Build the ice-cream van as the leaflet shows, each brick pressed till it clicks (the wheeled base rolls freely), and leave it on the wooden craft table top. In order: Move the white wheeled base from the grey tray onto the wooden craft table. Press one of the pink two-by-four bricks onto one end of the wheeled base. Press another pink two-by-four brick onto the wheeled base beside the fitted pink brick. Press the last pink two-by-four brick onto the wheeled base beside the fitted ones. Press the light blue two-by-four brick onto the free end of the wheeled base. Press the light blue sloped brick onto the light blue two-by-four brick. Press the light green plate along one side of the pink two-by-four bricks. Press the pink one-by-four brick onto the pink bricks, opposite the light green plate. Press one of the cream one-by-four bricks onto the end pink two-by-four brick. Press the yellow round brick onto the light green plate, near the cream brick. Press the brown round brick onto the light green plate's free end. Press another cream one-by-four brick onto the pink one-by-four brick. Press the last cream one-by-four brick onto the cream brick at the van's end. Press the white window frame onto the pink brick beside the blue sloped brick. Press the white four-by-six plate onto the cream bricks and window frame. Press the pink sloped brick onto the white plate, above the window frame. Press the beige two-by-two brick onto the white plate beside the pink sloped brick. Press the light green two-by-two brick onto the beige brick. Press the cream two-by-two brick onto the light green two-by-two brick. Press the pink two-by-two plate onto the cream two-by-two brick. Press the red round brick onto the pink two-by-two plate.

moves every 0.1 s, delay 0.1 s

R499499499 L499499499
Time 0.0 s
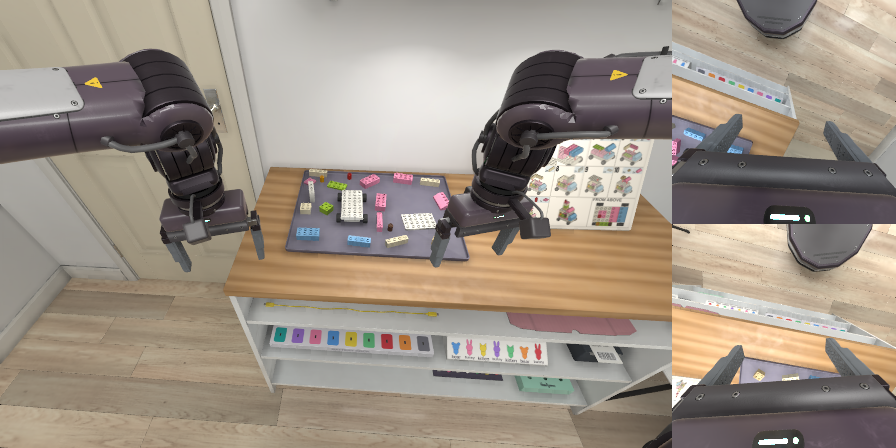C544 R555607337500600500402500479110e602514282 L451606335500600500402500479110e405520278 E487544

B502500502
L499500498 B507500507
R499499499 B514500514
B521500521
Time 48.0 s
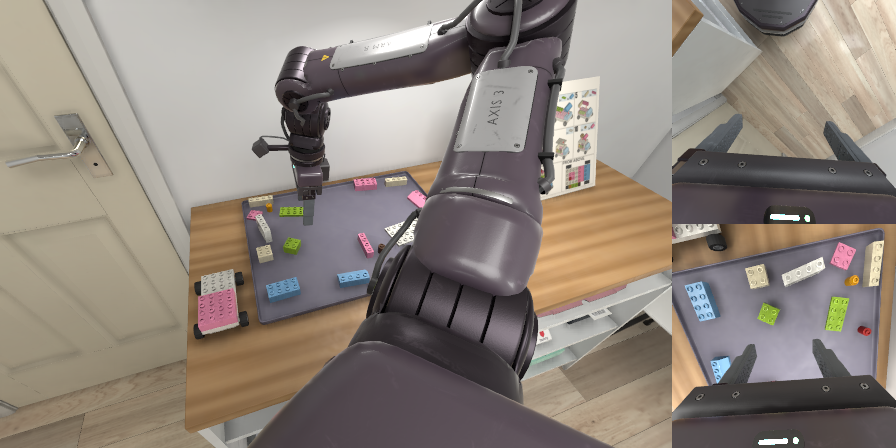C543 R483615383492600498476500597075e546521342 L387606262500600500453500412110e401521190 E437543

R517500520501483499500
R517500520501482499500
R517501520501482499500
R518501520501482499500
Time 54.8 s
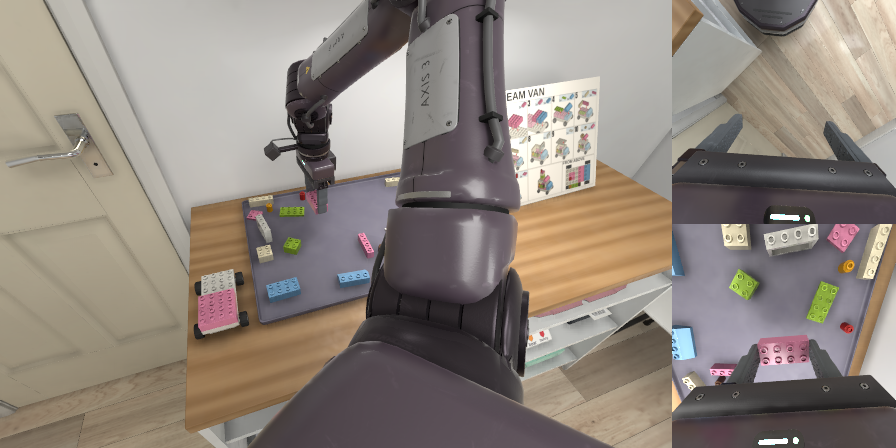C543 R486619393500600500463500593062e525507338 L387606262500600500453500412110e401521190 E437543

R484497478500518499500e503505504
R484497478500518500500
R483497478500517500500
R483497479500517500500
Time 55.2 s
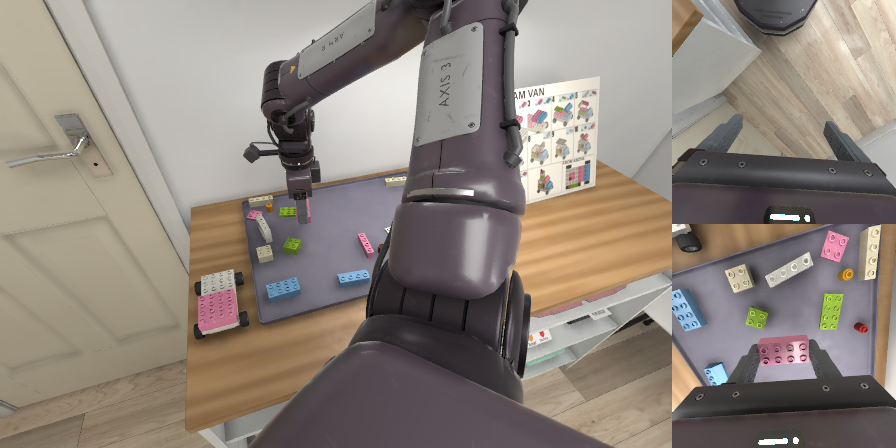C543 R479619384500600500490500600062e529509339 L387606262500600500453500412110e401521190 E437543

R484498479500518500500
R484499478500518500500
R484498478500518501500
R484498478499518501500
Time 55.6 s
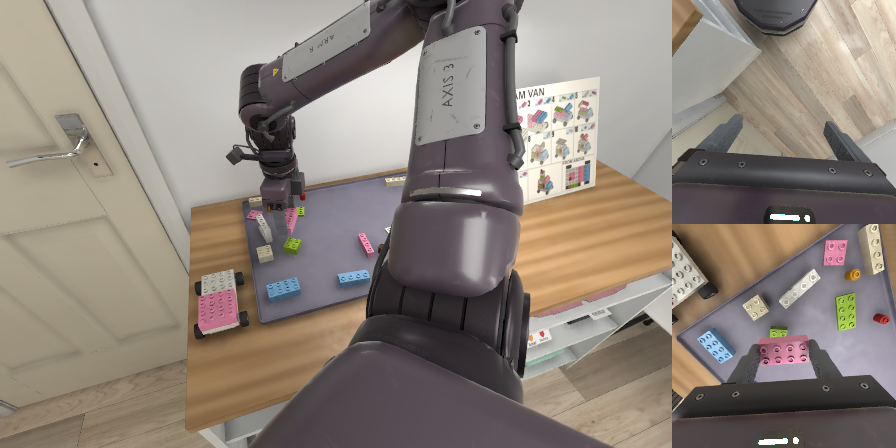C543 R471618375501600500518500598062e529510340 L387606262500600500453500412110e401521190 E437543

R483498479500518500500
R483499479500518500500
R483499478500518500500
R484499478500518500500
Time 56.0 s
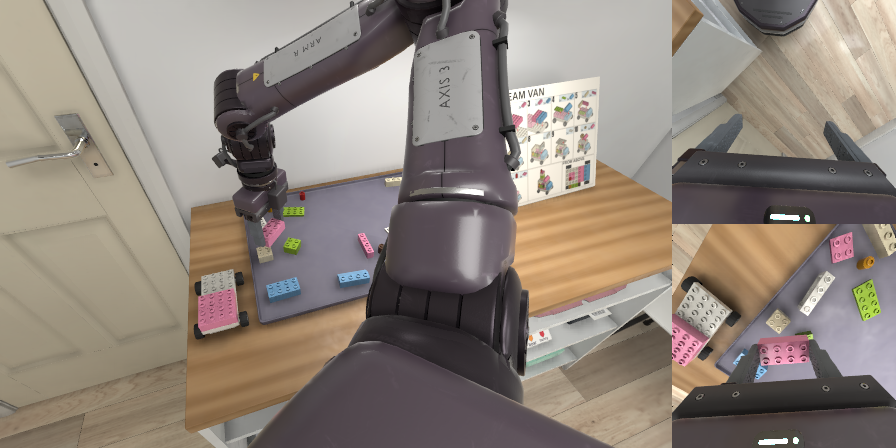C543 R463618366500600500544500590062e526512342 L387606262500600500453500412110e401521190 E437543

R484499479500518500500
R484499479500518500500
R483500478500518500500
R483500478500518501500
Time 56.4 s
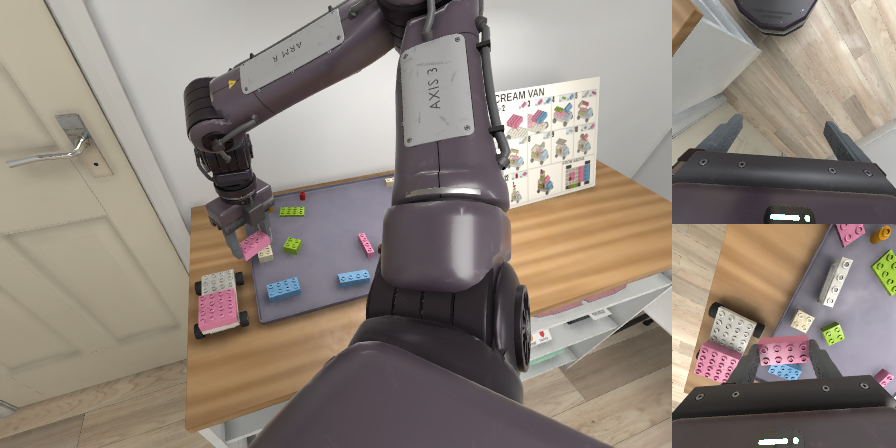C543 R455618357500600500567500574062e521513343 L387606262500600500453500412110e401521190 E437543

R484500479500518501500
R484500479500518500500
R484502478500518500500
R484503479500518500500e481507502
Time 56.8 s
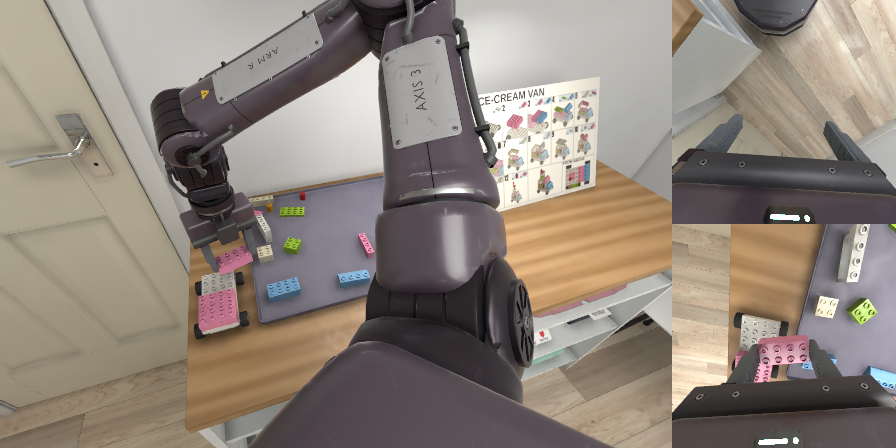C543 R448618348500600500585500552062e515513343 L387606262500600500453500412110e401521190 E437543

R486504482499515500500e484512505
R489505486499512500500e486510504
R494503492500507501500e490506502
hold
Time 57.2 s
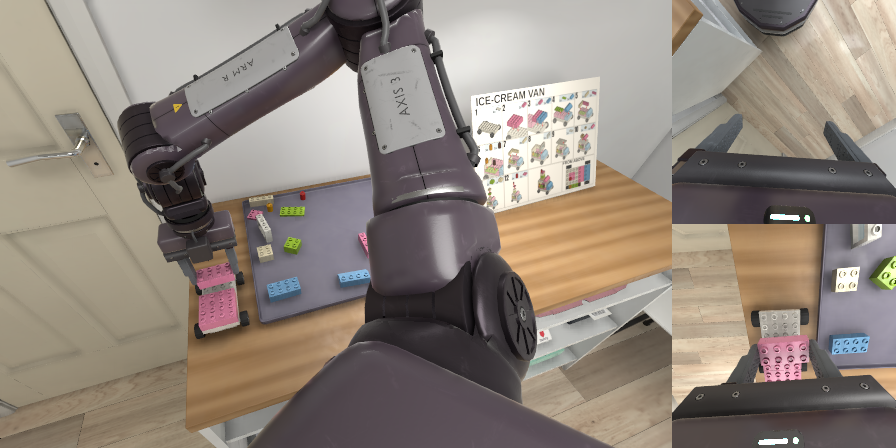C543 R441620341501600499595500531062e509517344 L387606262500600500453500412110e402521190 E437543

hold
hold
R501504499
R501508500
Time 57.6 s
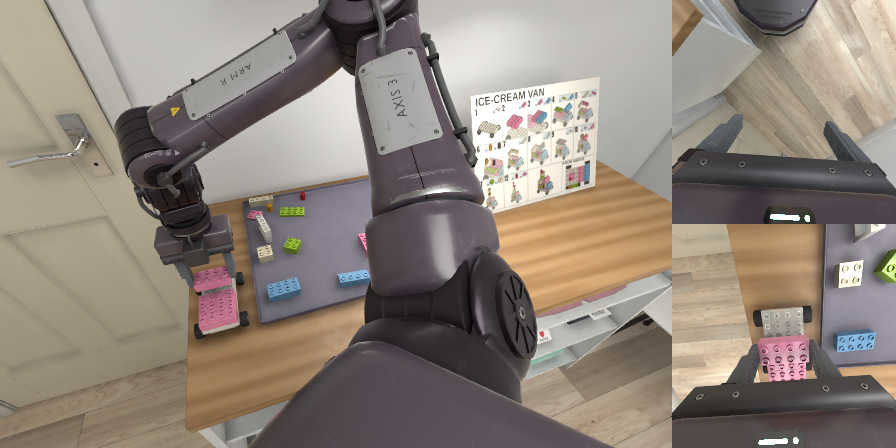C543 R441621340500600499596500529062e509517345 L387606262500600500453500412110e401521190 E437543

R501509500
R501507499
R501506498
R501505497
